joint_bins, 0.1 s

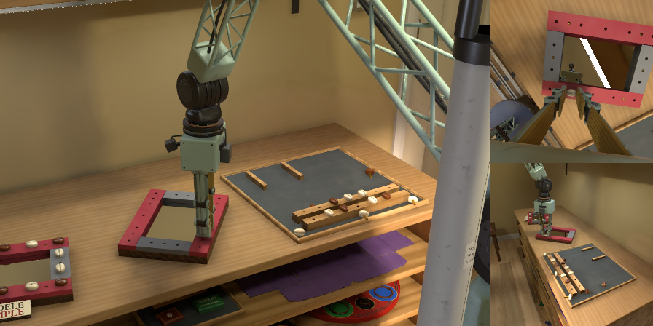R joints -10 49 104 0 27 -42, 794 130 840, 0 0 -100, 79 -61 0, 28. Torso joints 159. Camera -496 745 1681, 79 -44 -43, -48 -88 1

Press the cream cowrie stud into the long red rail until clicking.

128 128 128 128 128 128 57 128
